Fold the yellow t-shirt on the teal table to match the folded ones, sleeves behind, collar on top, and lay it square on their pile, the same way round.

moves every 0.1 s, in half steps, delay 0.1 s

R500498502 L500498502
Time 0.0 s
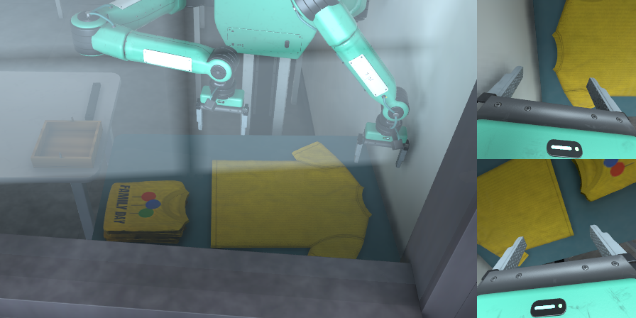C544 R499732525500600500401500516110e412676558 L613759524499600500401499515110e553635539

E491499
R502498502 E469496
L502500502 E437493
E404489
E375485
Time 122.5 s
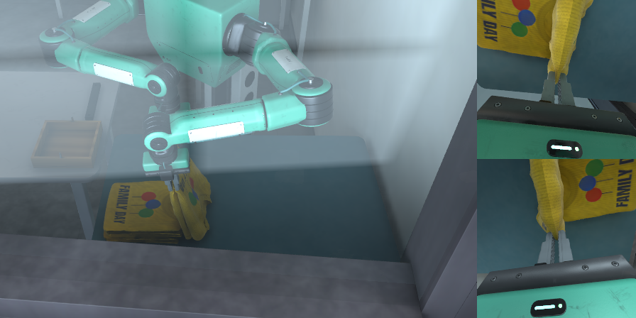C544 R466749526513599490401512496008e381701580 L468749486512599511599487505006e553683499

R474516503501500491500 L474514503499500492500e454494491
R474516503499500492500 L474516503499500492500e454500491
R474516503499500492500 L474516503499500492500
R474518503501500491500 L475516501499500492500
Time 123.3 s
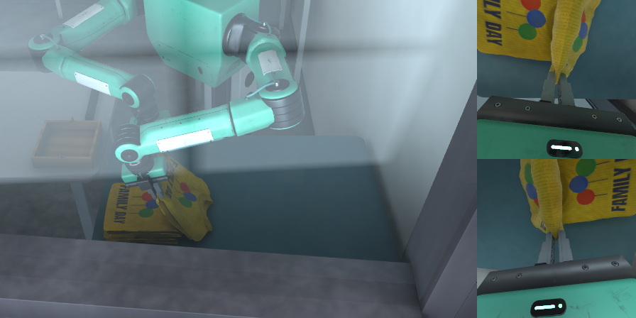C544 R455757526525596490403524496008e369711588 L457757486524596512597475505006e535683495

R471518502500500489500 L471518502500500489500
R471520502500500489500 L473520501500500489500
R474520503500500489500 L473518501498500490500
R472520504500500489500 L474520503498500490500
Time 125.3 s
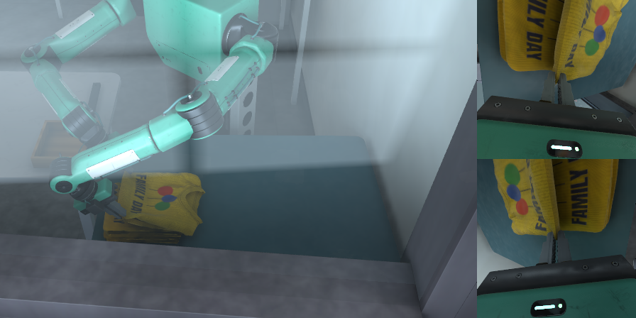C544 R429776526555583492417555496005e352734611 L431776486555583513583444504006e486698502

R485510501502500493500 L485510501500500494500
R487510500500500494500 L487510500500500494500
R487510500500502494500 L488508502500500494500
R488508502500500494500 L488508502498500494500
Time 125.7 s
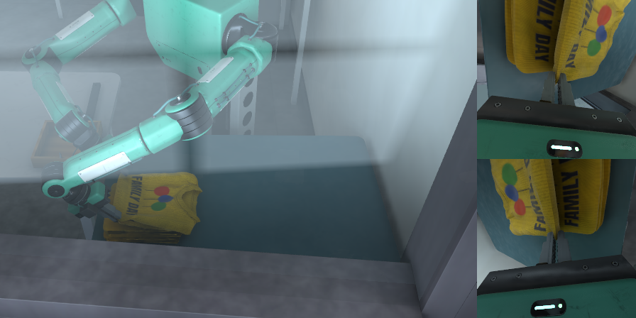C544 R426779526559580492420559496005e351737613 L427779485559580513580441503006e479701505

R488506502501500496500 L490506502499500496500
L494502502
hold
hold
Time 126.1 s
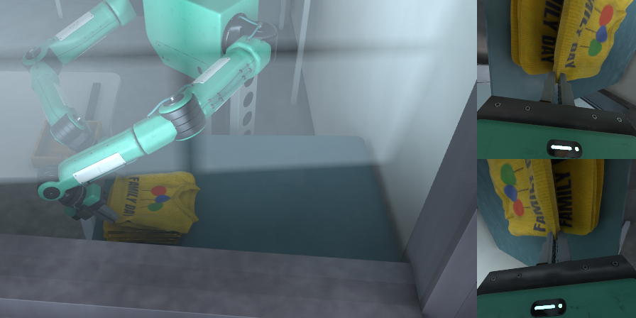C544 R423780526561579492421561497005e351739615 L425780486560579513579439504006e475704507

hold
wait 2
L503498501501500497500
hold
hold
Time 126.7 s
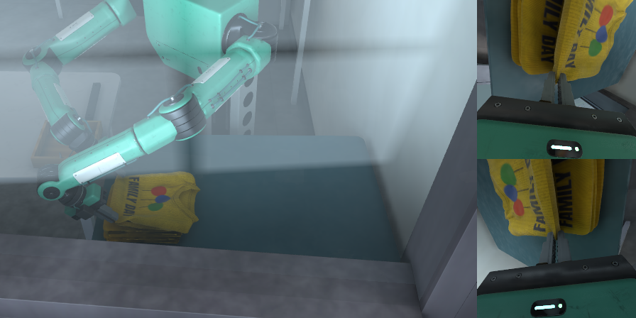C544 R424780526561579492421561497005e351739615 L425780485561578513579438503006e475704507

hold
R498498501499500498500 L499500503
R494500502499500496500 L494500502499500498500
R490502502501500496500 L490502502499500496500
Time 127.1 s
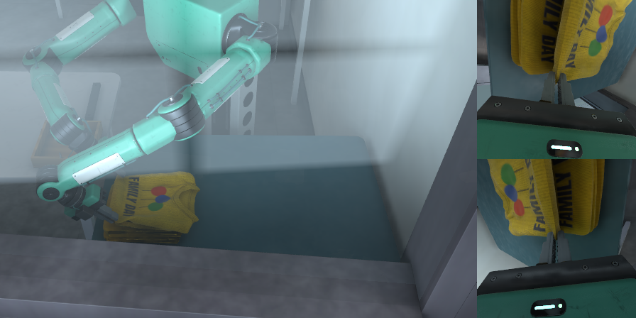C544 R423780526562578492421562496005e351739615 L425780485561578513578438503006e475704508

R488504502501500496500 L490502502501500496500
R487504500501500496500 L490504502501500496500
R490506502500500494500 L490504502500500494500
R490506502500500494500 L488506502
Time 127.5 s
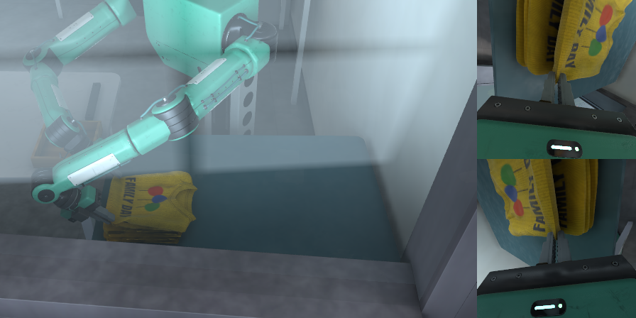C544 R421781526564576492424564497005e351740616 L423781485563576514576436503006e470707511

R488508502501500496500 L488508502500500494500
R487506500501500496500 L490506502
R490506502 L492506503499500496500
R492506503501500496500 L494504502499500496500
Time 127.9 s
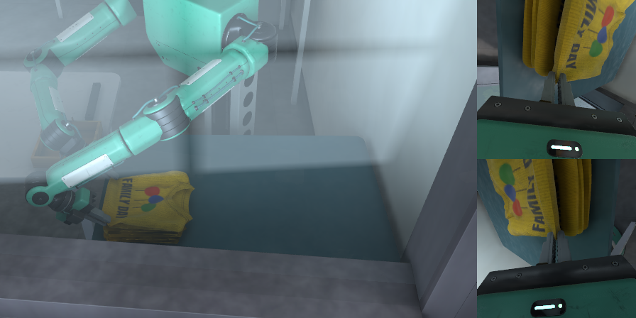C544 R418783526567574493426567497005e351742618 L420783485566574514574433503006e464712516

R494506502499500498510 L495504504501500497507
R496504501499500498508
hold
hold
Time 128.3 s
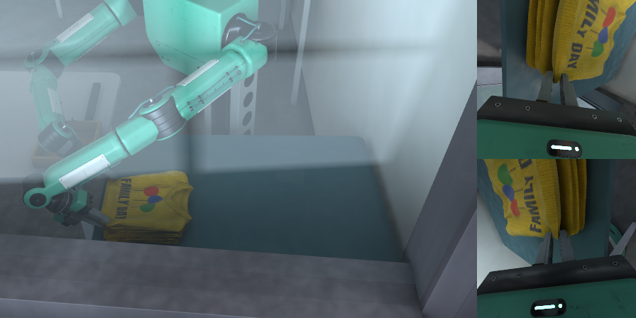C544 R417784526568573493427568497013e351743619 L418784485567573514573432503013e461715519

hold
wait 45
R501498502500500500509 L503498503498500501509
hold
hold
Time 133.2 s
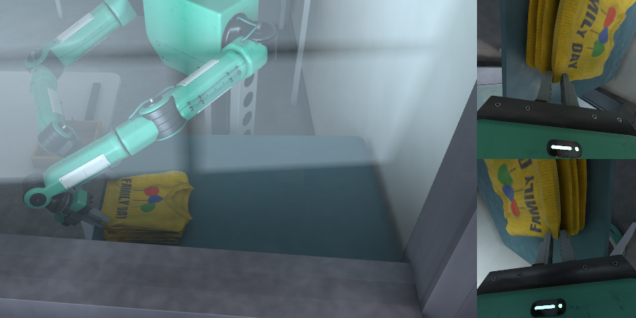C544 R417784526569572493427568497021e351743619 L418784485567573514573432503022e461714519

R503498501
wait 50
L507498502
hold
hold
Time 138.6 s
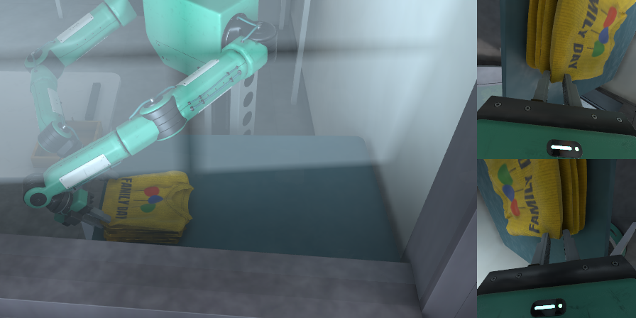C544 R417784526569572493427569497022e351743619 L419784485567573513573432504022e461714518

hold
R492492501499500504500 L495492504
R483488500500500506503 L484486504499500504503
R474482499500500506500 L478482504500500506500
R475482501500500506500 L477480502501500508500
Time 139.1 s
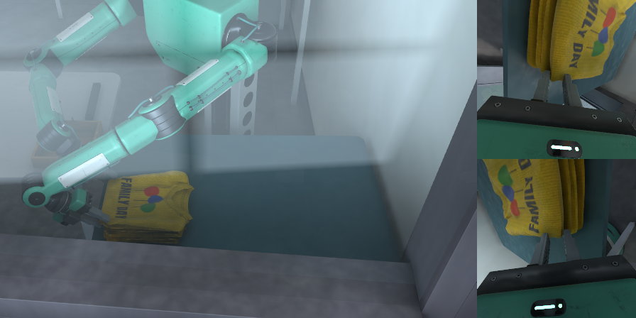C544 R415783526567574493426567497025e350742619 L417783485566574513574433504025e460714520

R477478502499500509500 L480480503499500509500
R484476502500500511504 L484476502499502509504
R491474503498500513500 L493474498498500511500
R497474503499500515503 L499474496499500515503
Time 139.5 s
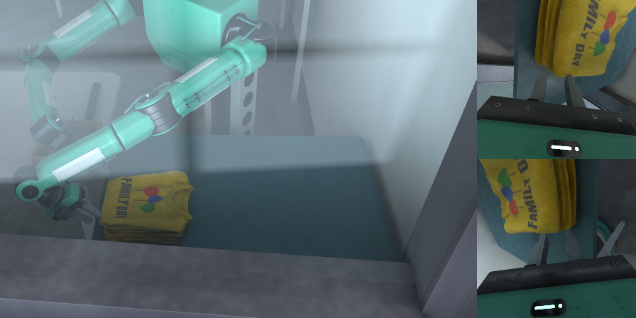C544 R410779526562578492422562497029e348738619 L412780485562577513578437503029e458712521

R498474507499500515500 L502474493500500517500
R502474510499500515504 L502474493500500517503
R499476515499500515500 L502474493499500515500
R500476517499500515500 L502474493499500515503
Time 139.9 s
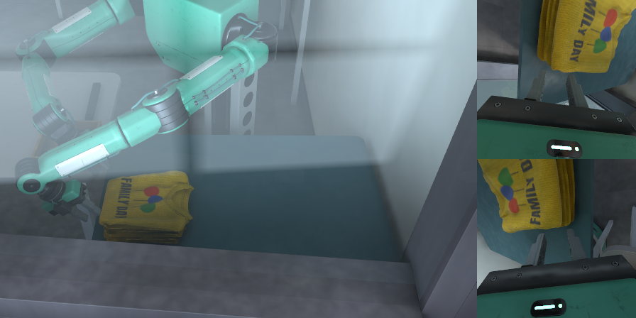C544 R409774527554584492416554496036e346732618 L411775484553584513584446504035e465705515

R502476516499500515500 L504476492499500515500
R504478516498500513504 L505476492499500515500
R504482516500500511500 L506480493500500513500
R504484516501500508500 L507482495501500508500
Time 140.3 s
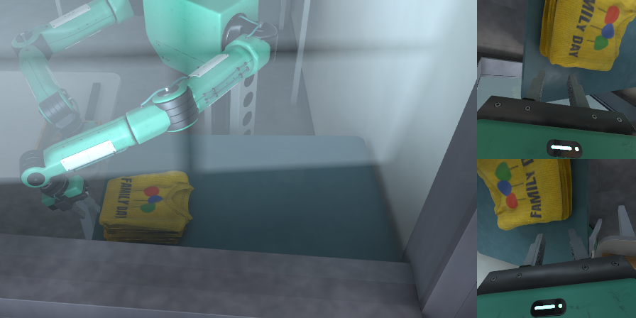C544 R409769530545589491411544496040e344727619 L411770482544589512589456504038e472699510

R502490510500500506500 L504490499499500504500
hold
hold
hold
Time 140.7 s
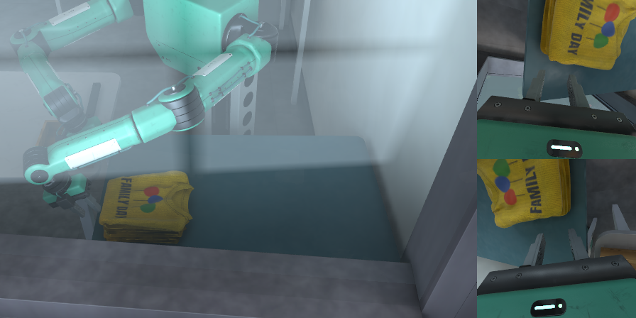C544 R409768532541591491409540496040e343725619 L412768481540591512591459504038e475697508

hold
R502488506501500502506 L503490501501500502507
R503480509499500504514 L504480501500500506516
R505472513498500507500 L506472500499500509500
R506470515499500509510 L506468500499500509510
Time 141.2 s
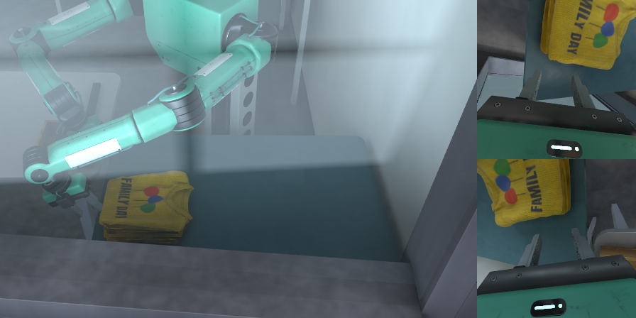C544 R409766533539591491408539496054e343723619 L412766480539591512592461504054e476696507

R504466516500500511500 L504466501500500511500e516478492
R504464516500498511511 L504464501500500511511e519474493
R504460516500500513500 L506462500500498511500
R504460518500500513511 L506460500500498511510
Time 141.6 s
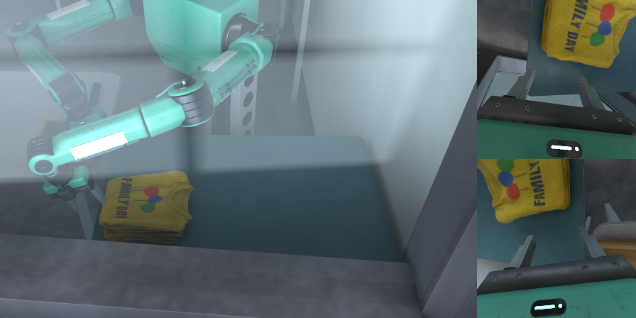C544 R410759535533594491406533496075e342718618 L413760480532594512594467504075e482690504

R504458518500500513500 L506458498500500513500
R505460519500500511510 L504460501500500513510
R504460518500500511500 L504460501500500513500
R504462518500500511508e502464493 L504462501500500511509
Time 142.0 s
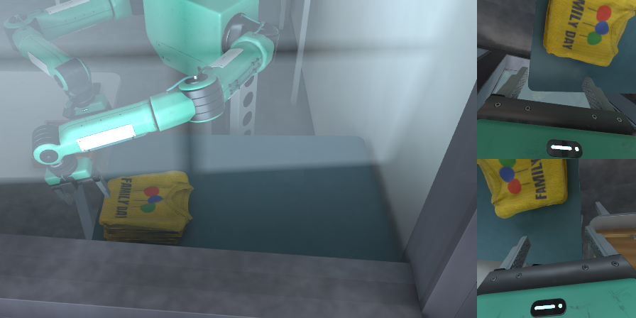C544 R411751539525596491403524496096e342711617 L413752480524596512597476505095e489685502

R506464515500500511500 L506464498499500509500
R504468516499500509506 L504468501499500509506
R502472512499500509500 L504470501499500509500
R502478512 L503476501500500506500
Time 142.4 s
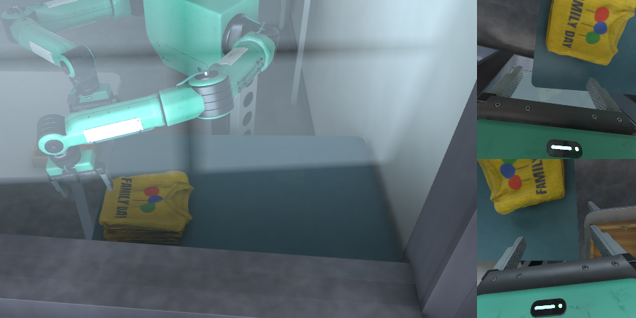C544 R412744542517598490402517496110e342704617 L414745479517598511598483505110e494681501

R503486508499498504500 L503486501499500504500
hold
R501498502
hold
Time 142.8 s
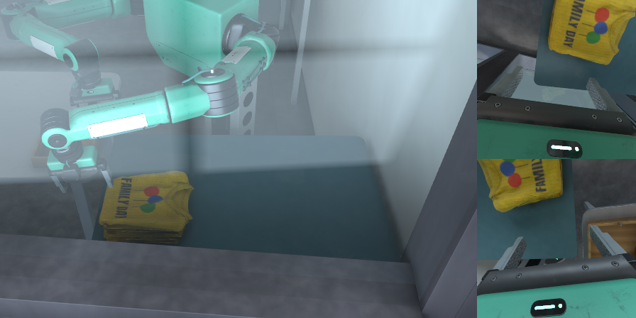C544 R412741543514598490401514495110e342702616 L414742479513599511599486505110e497680501

hold
hold
hold
L499498503
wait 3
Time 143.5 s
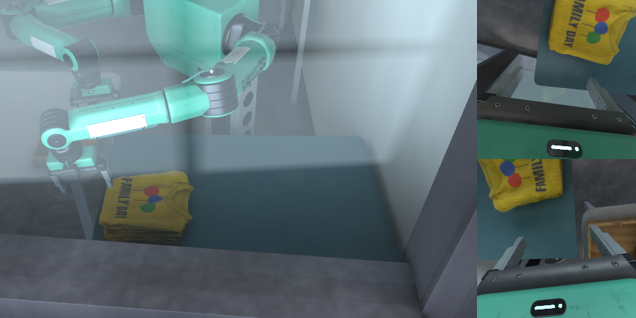C544 R412741543514598490401514495110e342702616 L414742479513599511599486505110e496680501

hold
hold
hold
hold
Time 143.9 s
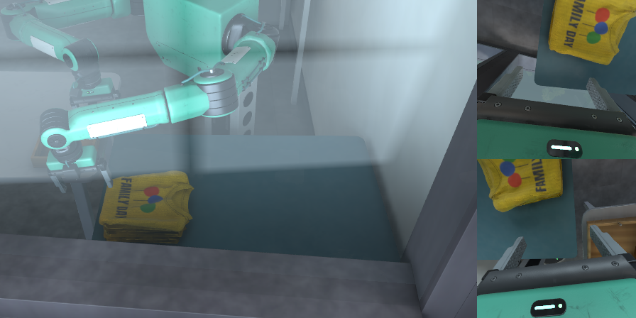C544 R412741543514598490401514495110e342702616 L414742479513599511599486505110e496680501

hold
hold
hold
hold
